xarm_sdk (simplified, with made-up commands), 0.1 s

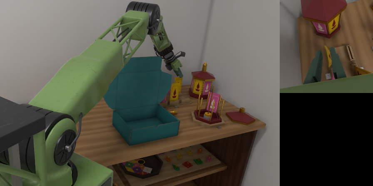R 1243 103 140, 50 -36 -79, -54 -84 4, 22. Base. Camera -297 -432 681, 82 43 -39, 50 -86 9
arm.set_servo_cartesian([1243.0, 103.2, 139.8, 177.3, -38.1, -31.0])
arm.set_gripper_position(180)
base.move(0.0, 0.0, 0.0)

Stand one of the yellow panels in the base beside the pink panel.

arm.set_servo_cartesian([1242.3, 102.3, 121.3, 177.3, -38.1, -31.0])
base.move(0.1, -0.1, 0.0)
